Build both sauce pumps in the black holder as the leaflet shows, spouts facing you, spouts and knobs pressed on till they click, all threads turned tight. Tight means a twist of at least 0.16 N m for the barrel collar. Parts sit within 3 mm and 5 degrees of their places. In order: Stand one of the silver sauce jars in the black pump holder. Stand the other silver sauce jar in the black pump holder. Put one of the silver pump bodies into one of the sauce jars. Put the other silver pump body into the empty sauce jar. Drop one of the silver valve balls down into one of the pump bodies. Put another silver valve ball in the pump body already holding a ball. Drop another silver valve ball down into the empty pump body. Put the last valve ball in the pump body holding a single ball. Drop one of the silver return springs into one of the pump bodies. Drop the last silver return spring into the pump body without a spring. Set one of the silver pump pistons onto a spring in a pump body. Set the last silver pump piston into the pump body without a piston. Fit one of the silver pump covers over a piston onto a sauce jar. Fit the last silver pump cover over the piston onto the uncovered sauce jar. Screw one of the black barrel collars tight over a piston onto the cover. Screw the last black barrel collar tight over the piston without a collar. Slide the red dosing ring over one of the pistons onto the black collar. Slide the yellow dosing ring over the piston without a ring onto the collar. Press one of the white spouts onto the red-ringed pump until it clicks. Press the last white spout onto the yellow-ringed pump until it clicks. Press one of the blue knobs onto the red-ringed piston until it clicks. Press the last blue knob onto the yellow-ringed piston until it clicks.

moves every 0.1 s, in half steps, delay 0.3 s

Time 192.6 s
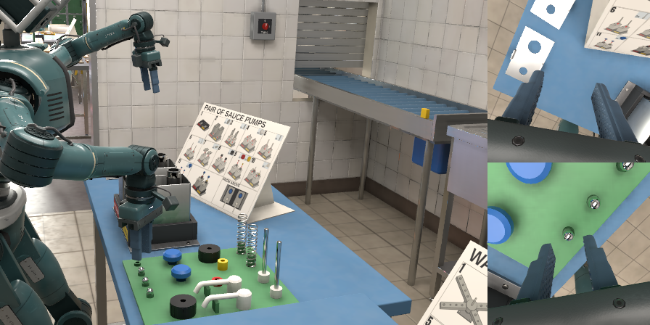C516 R449641547500600500466500406032e415567482 L429579720513599508557500418053e356552739

R500530500e509504507
R500526500
R500514500
hold
R500500500
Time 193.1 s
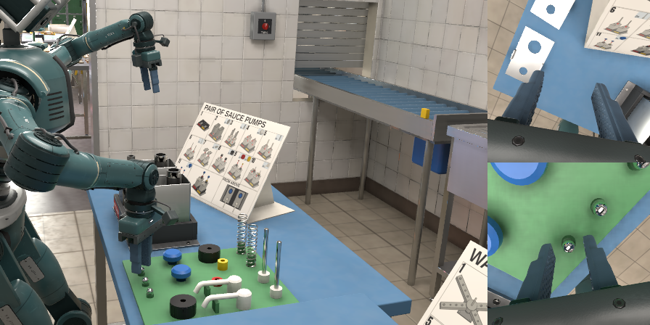C516 R449649547500600500466500406032e417569483 L429578720513599508557500418053e356552739

hold
R500500500498502500474
hold
R500500502500500500500
hold
R500500500
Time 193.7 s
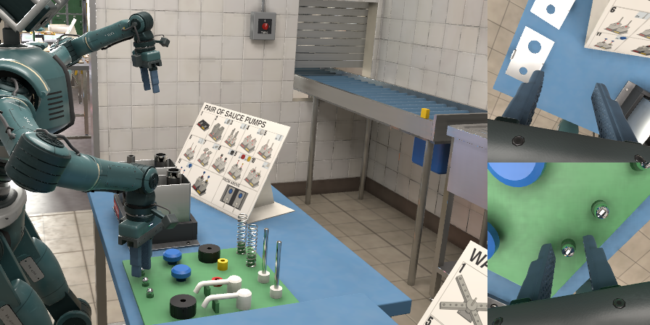C516 R449651547500600500465500406028e418569484 L429579720513599508557500418053e356552739

hold
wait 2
R500482500
R500460504
R495438516500498500500
R489424531
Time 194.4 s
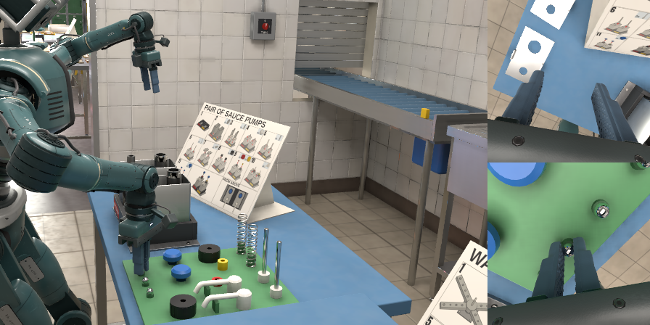C516 R449651547500600500465500406012e418569484 L429579720513599508557500418053e356552739

R482418548500498502500
R476422564500496502500
R471428577500494500500e560484541
R467436583500496500500e572480558
R466442587500496502500
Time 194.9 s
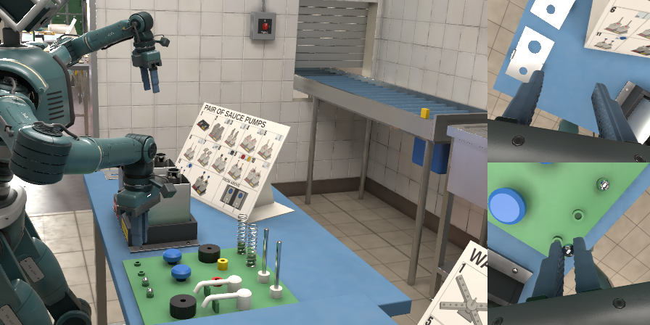C516 R447633554500600500466500406012e420566484 L429579720513599508557500418053e356552739

R466446589500494502500
R466452591500494500500
R464456594500494500500
R467458597
R469462599502494500500
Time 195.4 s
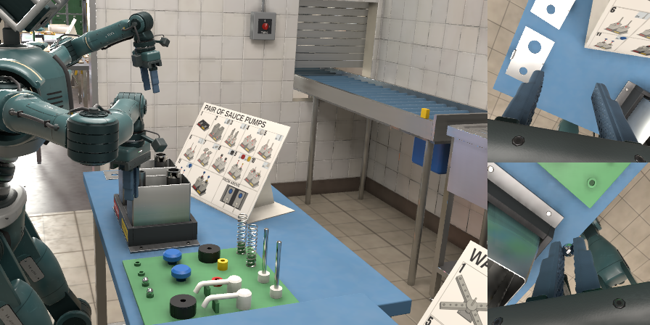C516 R438616576500600500471500404012e439561501 L429579720513599509557500418053e356552739

R473466601502494500500
R477470602502494502500e524474612
R483476604502494502500
R489482605500494500500
R495492605502494500500
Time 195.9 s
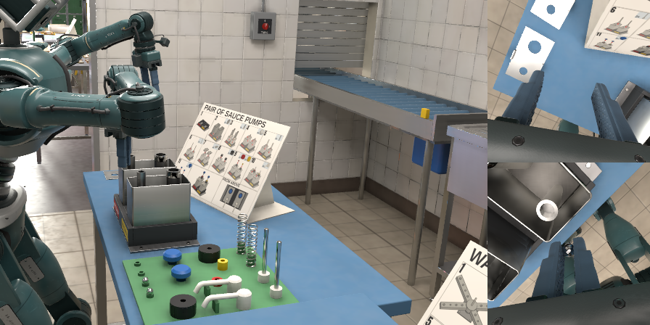C516 R429605603500600499476500403012e454556533 L429579720513599509557500418053e356552740

R503502596502494500500
R506516568
R505524538
R503518516
hold
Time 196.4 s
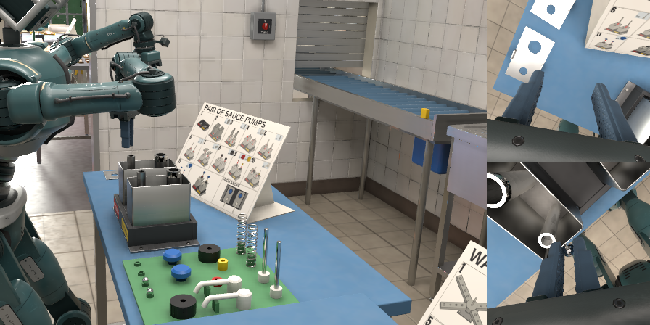C516 R426601631499600499482499402012e455552562 L429579720513599509557500418053e356552739

hold
R502500500
R502502500
R502512498
R502520496
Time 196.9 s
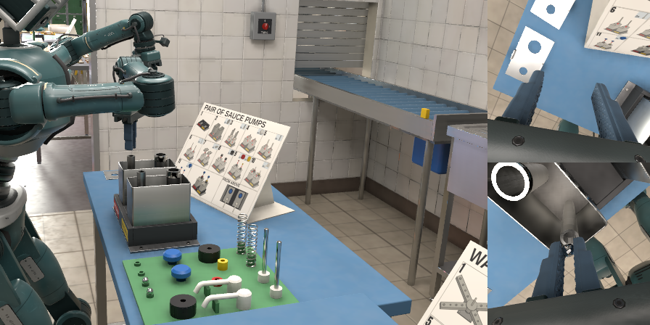C516 R426604636500600500482500402012e454554566 L429579720513599508557500418053e356552739

R502522498
R500518500
R500510500
R500502500500498498514
hold
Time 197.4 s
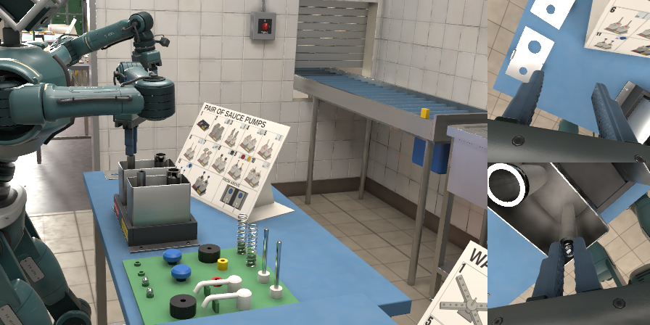C516 R427608636500600500482500402012e454555565 L429579720513599508557500418053e356552740

R500500500500500500500
hold
R500498500
R500480500
R502460496
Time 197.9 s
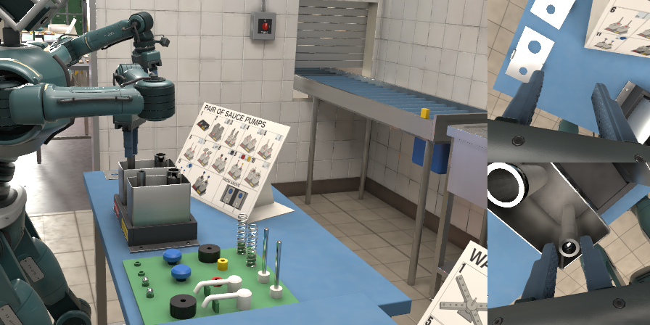C516 R427609636500600500483500402026e454556566 L429579720513599508557500418053e356552740

R504448480
R510450457500502500506
R518468428500504500500
R524488405500506500500
R527504395500506500500
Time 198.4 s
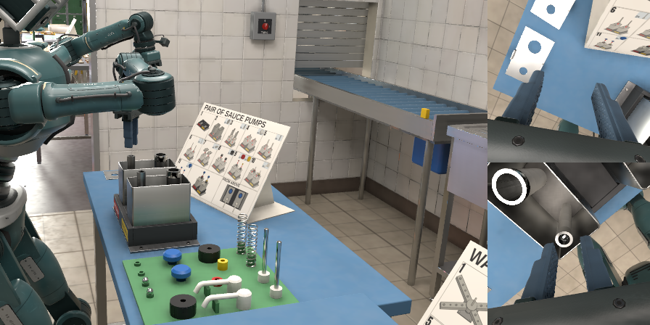C516 R428600633500600500482500402026e454552564 L429579720513599508557500418053e356552740

R527512395500504502500
R527520395498504502500
R527526395498506500500
R527530395498506500500
R527532397498504500500e450518388
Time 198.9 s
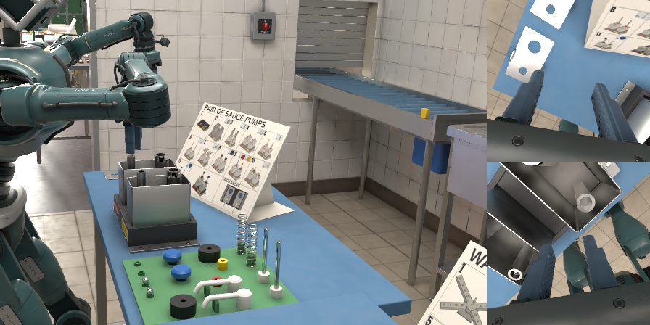C516 R435599607500600501478501403032e455553537 L429579720513599508557500418053e356552740

R527536399498504500500e440514393
R525538401500506500500
R523540401500506500500
R525542403498506500500
R525548403498504500500
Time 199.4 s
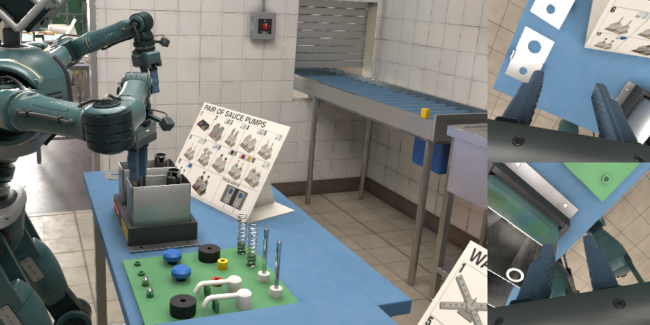C516 R442608578500600500473500404032e442558506 L429579720513599508557500418053e356552739

R524552405500504500500
R524558407500504498500
R522562414498504498500
R519568426498504500500
R516570438500504500500
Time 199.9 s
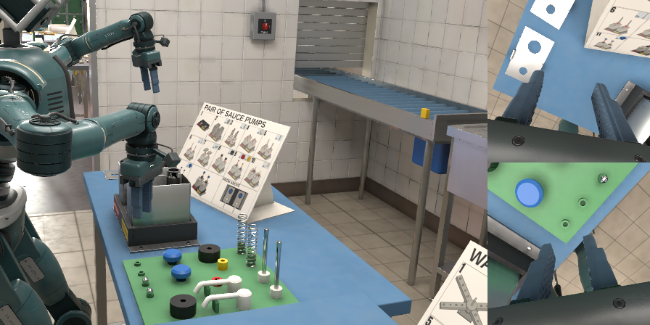C516 R449621552500600501468501405032e420563484 L429579720513599508557500418053e356552740

R510562459
R504546480
R501524494
hold
R502500500
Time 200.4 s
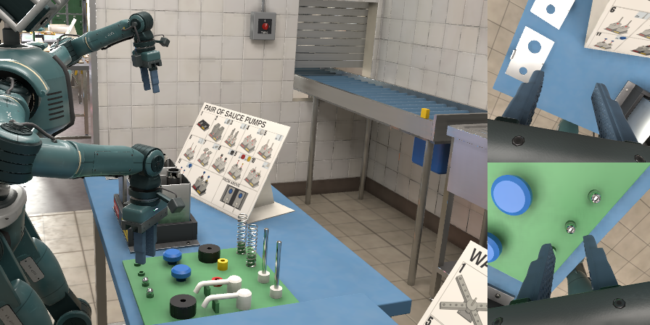C516 R453639536500600500466500406032e408565478 L429578720513599508557500418053e356552739

hold
R500502500
R500512500
R500526500
R500532500
R498532500
R500530502
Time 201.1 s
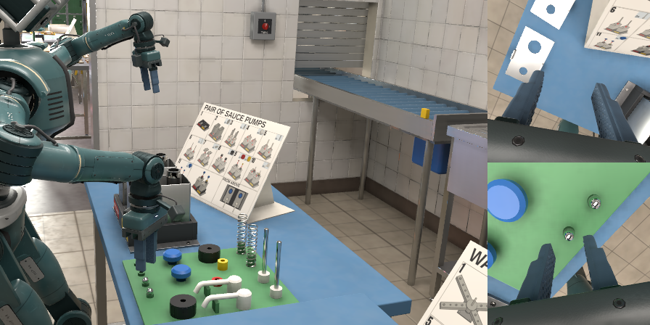C516 R453642535500600500466500406032e408565478 L429579720513599508557500418053e356552740

R500526500
R500514500
hold
hold
R500500500498502500474
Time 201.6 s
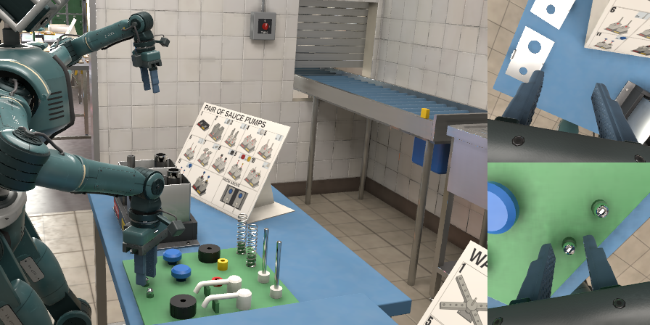C516 R453650535500600500466500406032e410568479 L429579720513599508557500418053e356552739

hold
R500500500500500500500
hold
hold
hold
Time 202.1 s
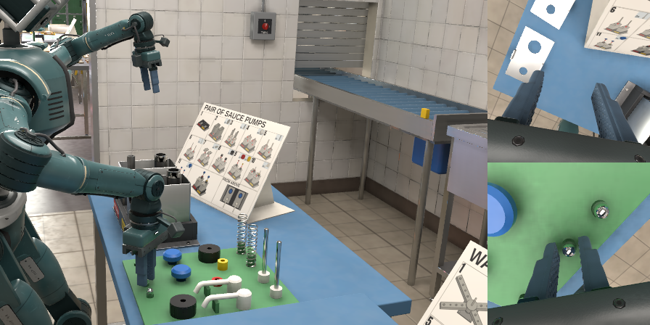C516 R453650535500600500465499406018e411568480 L429579720513599508557500418053e356552740

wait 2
R500484500
R501466506e500484498
R502448524500498500500
R504436542500496500500
R505432560500496500500
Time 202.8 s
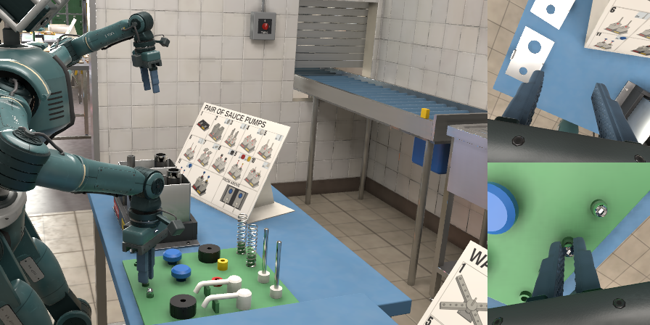C516 R453648536500600500465500406012e410568479 L429579720513599508557500418053e356552739

R509432572500496500500
R507436578500494500500
R507440580500494500500
R508440584500494500500
R510442583500494502500
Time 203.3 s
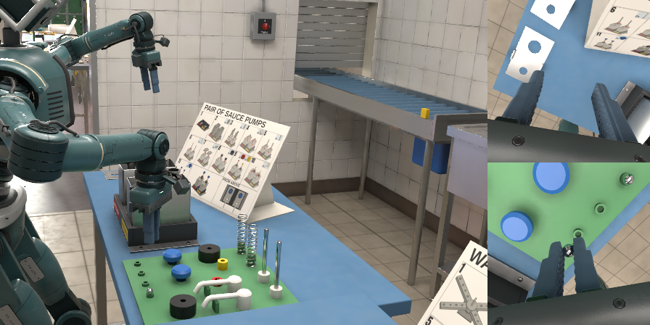C516 R455630550501600500469500405012e418565483 L429579720513599508557500418053e356552739

R510446585502494502500e566482566
R508448586502494500500e560476567
R508450586500494500500
R510452589500494500500
R508456592500494500500
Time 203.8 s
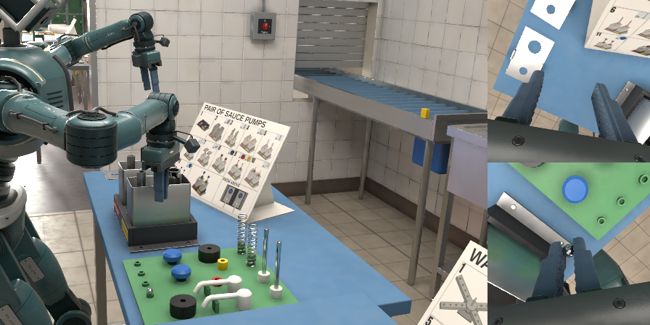C516 R457615573500600500474500403012e436563498 L429579720513599509557500418053e356552739

R508460592502494500500
R508472586502494498500
R507486576500494500500
R507504554
R505516530502498500500
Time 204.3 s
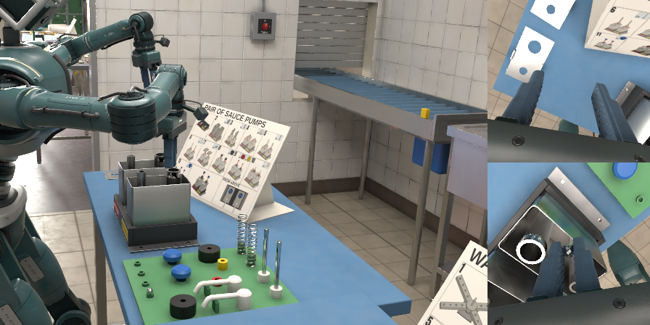C516 R459603598500600500480500402012e450557521 L429579720513599508557500418053e356551740

R501514512
R500506502
R500502500
hold
R500502500
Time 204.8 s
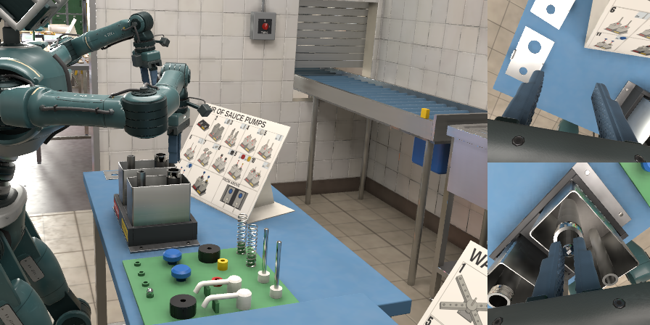C516 R460604608500600500482500402012e454557533 L429579720513599508557500418053e356551740

R498510500
R496520502
R498522502
R500518500
R500510500
R500504500500500498514
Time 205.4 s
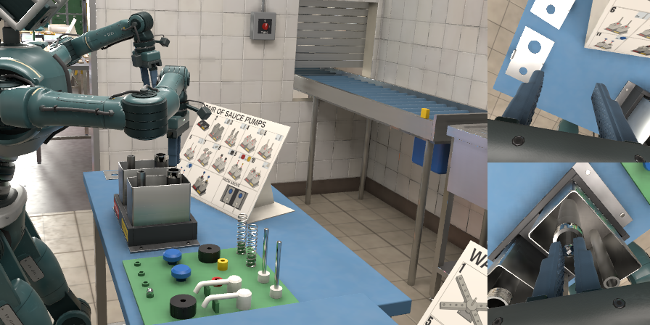C516 R459606608500600500482500402012e454558533 L429579720513599508557500418053e356551740

hold
hold
hold
R500496500
R500480500
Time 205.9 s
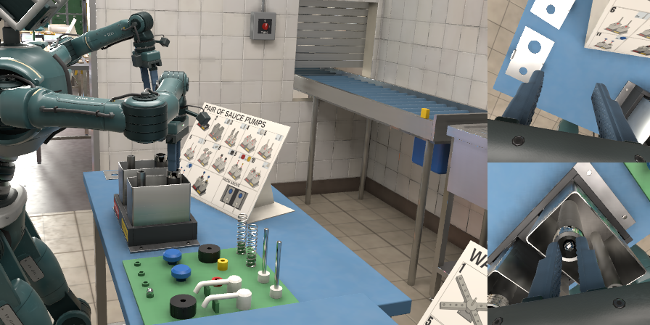C516 R459609608501600500482500402022e454560533 L429579720513599508557500418053e356551740

R500464498
R499462488
R499468472500502502506
R499488446500504502500
R497510424500504500500
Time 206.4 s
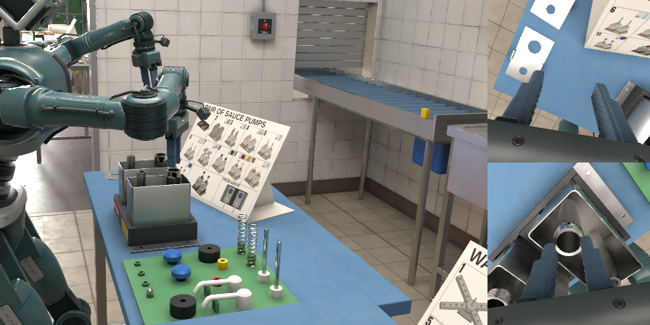C516 R459605608501600500482500402026e454558533 L429579720513599508557500418053e356551740

R496528410500504500500
R498536408498506500500e462514413
R498540408498506500500e454510416
R498542408500504500500
R498546408500506500500
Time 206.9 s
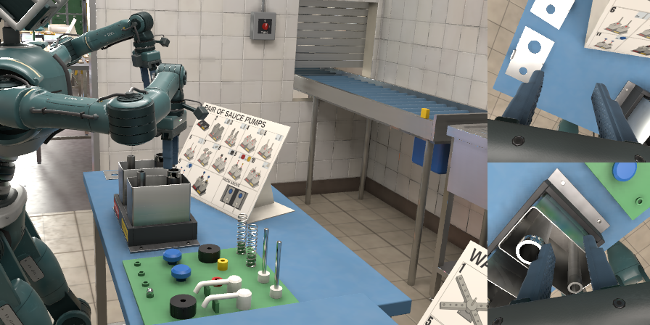C516 R459604592500600501479501402032e449558517 L429579720513599508557500418053e356551740

R498548410500506500500
R496548412498504500500
R496548412498506500500
R498550410500506500500
R498550410500506500500
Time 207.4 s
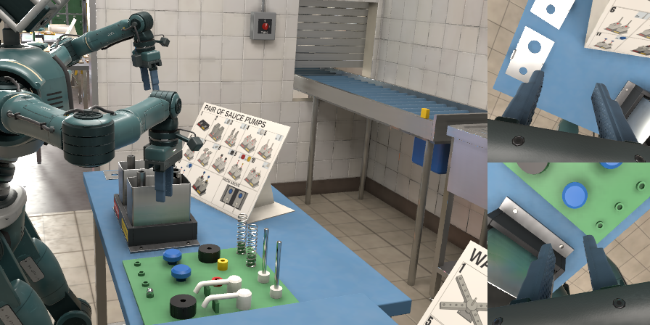C516 R459616567500600501474501403032e433563495 L429578720513599508557500418053e356552739

R498550412
R498548414500504500500
R498548416500506500500
R497544424498506500500
R499534442
